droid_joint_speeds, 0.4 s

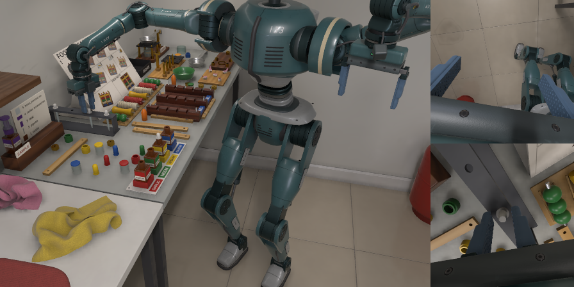R joints 98 84 -113 85 -88 75 -91, 389 -557 94, 0 0 -100, -100 -1 0, 27. L joints 16 119 5 114 125 -98 24, 305 396 373, 0 0 -100, 0 -100 0, 110. Torso joints 405. Base. Camera 1174 567 753, -70 -48 -53, -57 82 1

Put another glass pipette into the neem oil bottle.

[-0.01, 0.00, 0.00, 0.00, 0.00, -0.01, 0.00, 0.92, 0.00, 0.00, 0.00, 0.00, 0.00, 0.00, 0.00, 0.00, 0.000, 0.000, 0.000, 0.000]
